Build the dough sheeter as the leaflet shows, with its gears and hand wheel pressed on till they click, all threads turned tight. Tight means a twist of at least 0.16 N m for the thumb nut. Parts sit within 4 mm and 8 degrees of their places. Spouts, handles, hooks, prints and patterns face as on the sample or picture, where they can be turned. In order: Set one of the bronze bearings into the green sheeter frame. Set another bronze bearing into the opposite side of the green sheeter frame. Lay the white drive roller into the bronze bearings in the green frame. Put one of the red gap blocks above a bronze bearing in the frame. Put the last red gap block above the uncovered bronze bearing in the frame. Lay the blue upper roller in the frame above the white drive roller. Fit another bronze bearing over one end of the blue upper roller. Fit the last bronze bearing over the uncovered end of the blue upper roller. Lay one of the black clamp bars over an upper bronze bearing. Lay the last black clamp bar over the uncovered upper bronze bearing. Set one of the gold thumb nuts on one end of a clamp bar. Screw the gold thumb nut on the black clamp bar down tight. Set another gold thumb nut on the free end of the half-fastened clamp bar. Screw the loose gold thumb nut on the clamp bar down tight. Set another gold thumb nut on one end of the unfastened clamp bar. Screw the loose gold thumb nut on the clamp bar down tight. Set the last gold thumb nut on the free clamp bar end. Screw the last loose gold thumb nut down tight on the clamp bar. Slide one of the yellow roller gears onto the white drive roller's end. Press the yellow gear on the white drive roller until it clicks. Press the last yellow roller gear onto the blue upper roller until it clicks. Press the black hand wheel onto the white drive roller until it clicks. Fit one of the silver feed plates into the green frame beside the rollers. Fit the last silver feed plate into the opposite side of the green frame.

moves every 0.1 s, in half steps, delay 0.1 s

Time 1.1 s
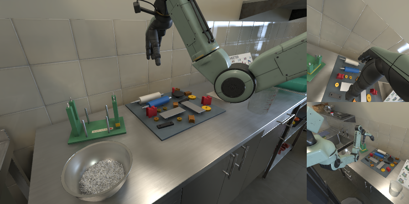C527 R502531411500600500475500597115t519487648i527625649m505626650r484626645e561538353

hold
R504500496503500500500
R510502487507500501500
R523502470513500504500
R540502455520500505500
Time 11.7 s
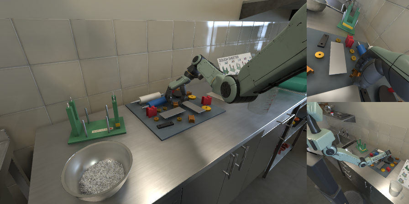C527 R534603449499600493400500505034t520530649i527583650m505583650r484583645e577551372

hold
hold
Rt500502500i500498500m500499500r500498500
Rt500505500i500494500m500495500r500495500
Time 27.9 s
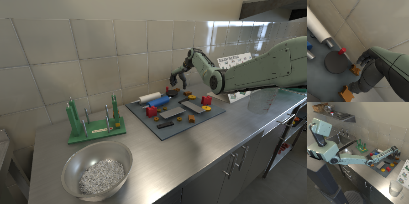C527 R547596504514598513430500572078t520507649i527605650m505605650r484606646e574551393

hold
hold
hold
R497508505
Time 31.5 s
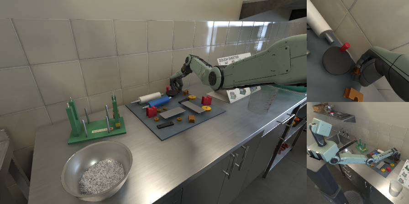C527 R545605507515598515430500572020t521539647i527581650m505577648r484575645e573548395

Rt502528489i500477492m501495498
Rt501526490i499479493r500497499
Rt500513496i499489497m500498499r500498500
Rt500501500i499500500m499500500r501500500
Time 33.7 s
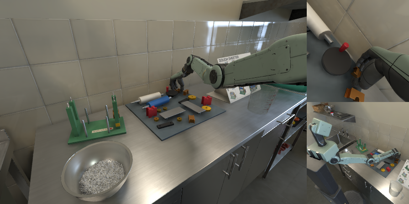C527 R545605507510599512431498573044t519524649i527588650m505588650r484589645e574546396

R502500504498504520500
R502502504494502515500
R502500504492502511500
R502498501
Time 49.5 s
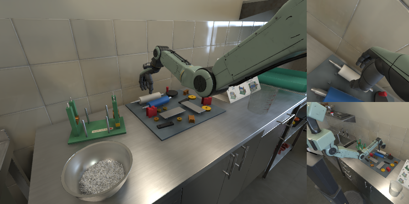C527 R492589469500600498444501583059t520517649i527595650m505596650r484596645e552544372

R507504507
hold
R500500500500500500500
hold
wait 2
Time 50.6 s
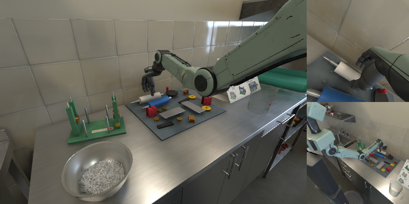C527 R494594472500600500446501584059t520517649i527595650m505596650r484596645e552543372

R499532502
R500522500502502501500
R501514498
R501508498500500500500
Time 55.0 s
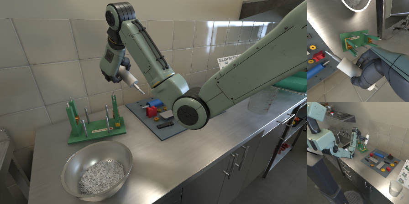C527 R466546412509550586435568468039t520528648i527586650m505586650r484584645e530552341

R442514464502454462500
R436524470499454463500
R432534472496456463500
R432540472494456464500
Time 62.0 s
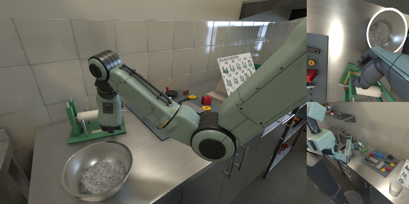C527 R467583382491558581487580441039t520527648i527585649m505587649r484587646e540564324

R546500528494554523500t500500501i500501500m500500501
R545500527492552521500t500498500
R540500526492552521500t499495501m500501501
R538500526494552523500
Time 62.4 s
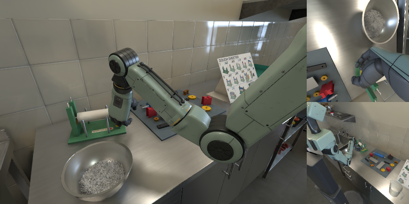C527 R479583387513563576451571450038t520528649i527585650m505586650r484587646e547567326

R537500524494552523500
R536498523494550523500
R534498521493550524500
R535498520493550524500
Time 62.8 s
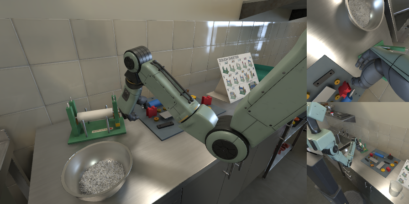C527 R488583392530571564423558472040t519526649i527586650m505586650r484587646e552568327

R533498519491550523500
R531498519492550526500
R528498522492550526500
R527498521492550526500
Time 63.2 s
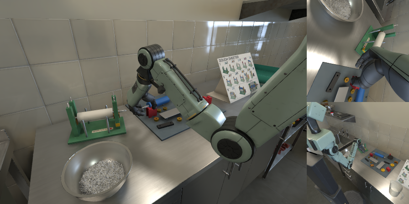C527 R495583396536581545408540502040t519526649i527586650m505586650r484587646e557570328

R523496523492550526500
R520496527492550526500
R516498529492548526500
R514502532490548528500
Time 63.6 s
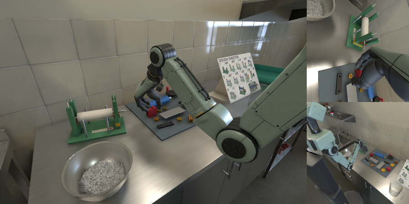C527 R500583400533591526409523535040t519526649i527586650m505586650r484587646e561571329

R510504539492548529500
R505504545492548529500
R497510557491548530500
R490516566492546529500
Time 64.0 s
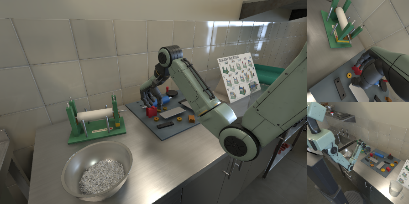C527 R502584408518598509425508566040t519526649i527586650m505586650r484587646e564571331

R483522566494536523500
R479522558497524515500
R481518541499512509500
R487512522501506506500
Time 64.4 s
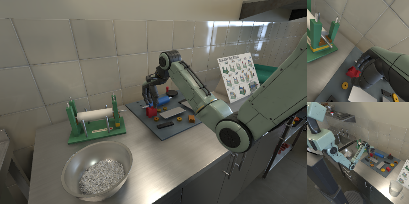C527 R498589421502600500445502584040t519526649i527586650m505586650r484587646e562569336

R494506508
hold
hold
R500508500
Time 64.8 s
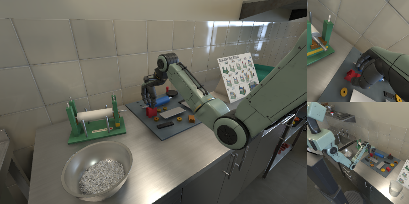C527 R496590425500600500448500585040t519526649i527586650m505586650r484587646e562568338

R500516500
R500526500
R498530499
R498526499
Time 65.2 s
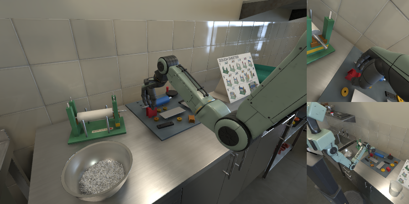C527 R496594425500600500447500585040t519526649i527586650m505586650r484587646e563569337

R499516502
R500510500
hold
hold
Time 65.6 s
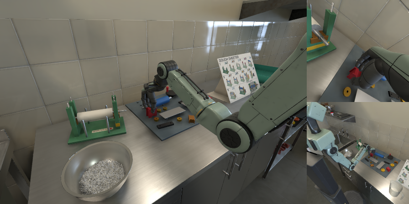C527 R496598425500600500447500585040t519526649i527586650m505586650r484587646e563569336

Rt500502500i500499500m500497500r500498500
Rt500506500i500496500m500494500r500494500
Rt500509500i500492500r500491500
Rt500505500i500490500m500494500r500494500
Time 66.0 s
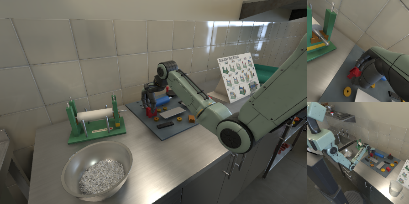C527 R496598424500600500447500585034t519530649i527584650m505582650r484583646e563569335

Rt500504500i500496500m500494500r500494500
Rt500500499i501500500m500499500r500496500
Rt501515496i500494498m500497498r500496500
Rt503529490i500485495m501494496
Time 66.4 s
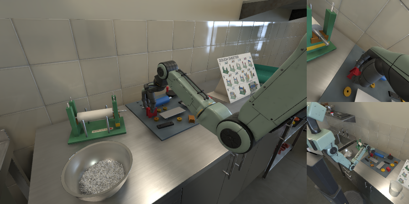C527 R496598424500600500447500585027t520533649i527579650m505578650r484577646e563569335

Rt504537486i499480493m501490496r501494498
Rt503535486i499479493r501493497
hold
Rt502533487r500495498
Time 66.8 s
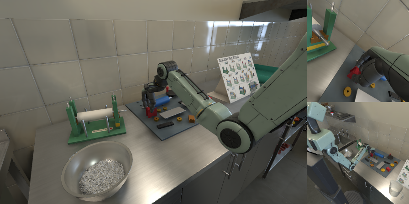C527 R496598424500600500447500585022t521537648i527578650m505577649r484575645e563569335

Rt501531488i500480493r500496499
R500498500t500528490i500482494m500492497r500497499
R500490500t500526491i500483495m500493498
R500478500t500525491i500484495m500494498
R499462502t499524492
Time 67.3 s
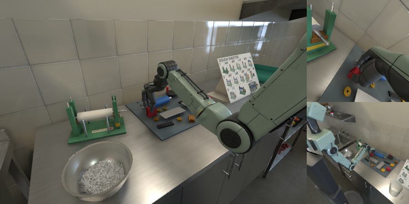C527 R496597424500600500447500585022t521536648i526579650m505577649r484575645e563569336

R497442500t499523493i500485496
R490420503500498500500t499522493
R482404505498494499500
R469392503497488498500t499522493i500486496m501495498r501497499
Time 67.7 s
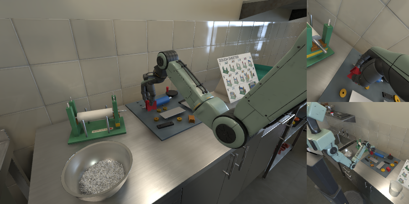C527 R495585425500600500447500585023t521536648i527578650m505577649r484575645e560567340

R455390498498482496500
R429408494498470496500
R403430488496460495500
R388450482496454495500
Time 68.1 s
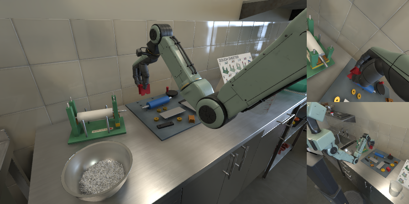C527 R485563424502600499435502576023t521536648i527578650m506577649r484575645e549558352

R383460479498452496500
R383462472498452499500
R388458465499454502500
R392454458499454502500
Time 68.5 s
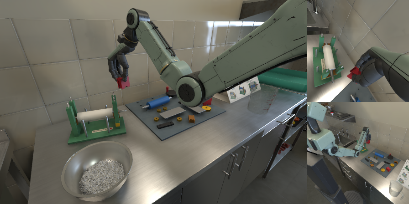C527 R460553420507600498413507548023t521536648i527578650m506577649r484575645e533543360

R394452452500454503500
R399450446499454504500
R405448440498456506500
R410446434498456506500
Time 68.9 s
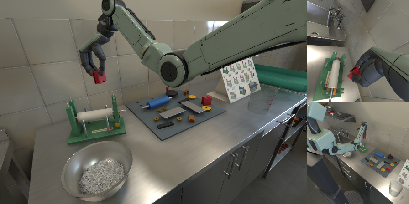C527 R437542409507600500401507515023t521536648i527578650m506577649r484575645e519527362

R415454430500456507500
R426496435499462509500t498521493r500497499
R440546443497468508500
R462580461498480506500
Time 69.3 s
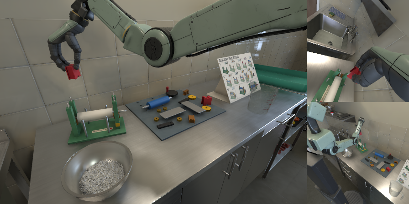C527 R418535395503600501402503482023t520536648i527578650m506577649r484575645e509513360

R481590482499490504500
R496582492t499522492
R501564496499498502500
R501542498
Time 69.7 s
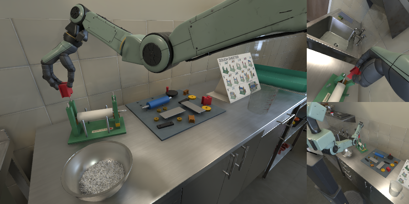C527 R412552389501600500404500472023t520536648i527578650m506577650r484576645e509518356

R501528498t499524492i500485495m500494498
R500514500
hold
Rt499526491i500484495
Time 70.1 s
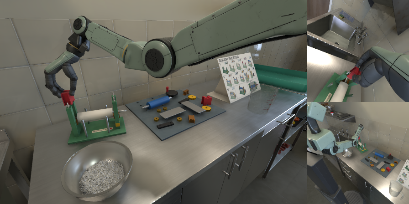C527 R412559389500600499404500471023t520536648i527578650m505577650r484576645e510520356

Rt500526491
hold
hold
R500500500500496500500
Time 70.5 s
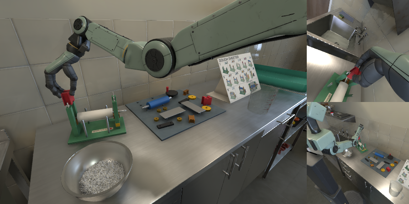C527 R412559389500600500404500471023t519536648i528578650m505577650r484576646e510520356

R500502500500492500500
R502504501500492500500
R503510500500494500500
R501516498500496500500
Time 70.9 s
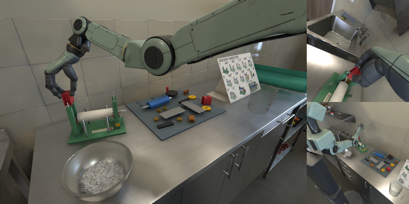C527 R412560389500600500406500467023t519536648i528578650m505577650r484576646e509518357

R500522500
R500532500
R500544500
R500550500
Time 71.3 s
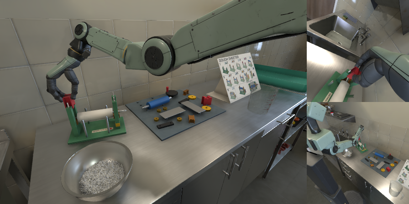C527 R412565389500600499406500465023t519536648i528578650m505577650r484576646e509519357

R500546500
R500536500
R500526500
R500520500
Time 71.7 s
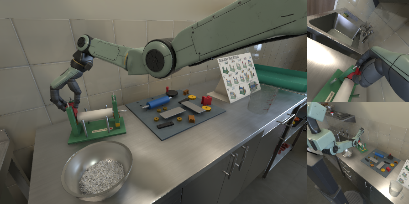C527 R412575389500600499406500466023t519536648i528578650m505577650r484576646e510520356

R500516500
R500508500
hold
hold
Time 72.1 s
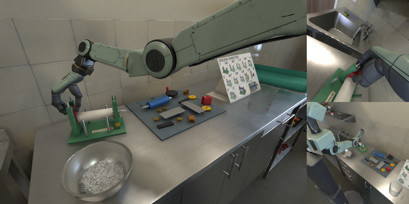C527 R412579389500600499406500466023t520536648i528578650m505577650r484576646e510520356

R500500500t500519494i499488496m500496498r500497499
Rt500507499i500496499m500498500r500499500
Rt500499500i500501500m500501500r500501500
hold
Ri500501500m500501500r500501500
Rt500500499i500501500m500501500r500501500
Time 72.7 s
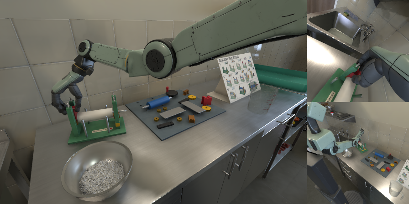C527 R412579389500600500406500466027t520533648i528579650m505579650r484577646e510520356

Rt500498500i500503500m500503500r500503500
Rt500496500i500504500m500504500r500504500
Ri500503500
Ri500501500r500504500
Rm500501500
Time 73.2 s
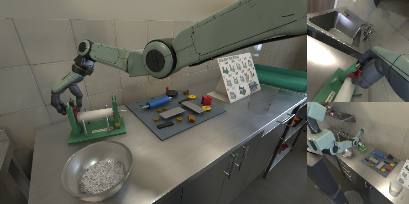C527 R412579389500600500406500466034t520530648i528583650m505583650r484581646e510520356

hold
hold
R501488498
R501476498
